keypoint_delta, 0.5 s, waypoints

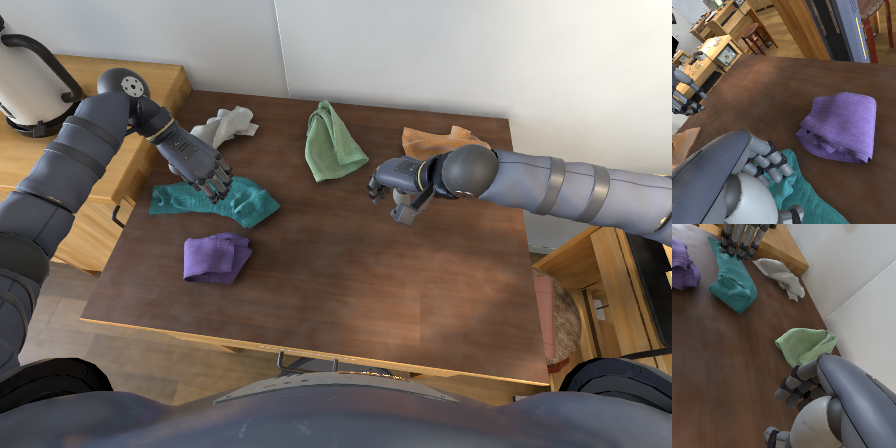R 100 554 339, 0 100 0, -67 0 75, 30, tips 15 25 125, 21 69 126, 4 69 126, -12 70 122, -27 72 109. L -271 572 379, -4 100 3, -86 -5 52, 33, tips 15 -23 124, 21 -71 126, 4 -71 125, -13 -71 121, -28 -73 109. Base. Head 0 62. Camera 1456, 0 88 47, 100 0 0

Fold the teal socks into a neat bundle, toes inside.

R520500497498500502504500495t500500500i500500500m500500500r500500500l500500500 L516502495501499504498499498t500500500i500500500m500500500r500500500l500500500 B500500500
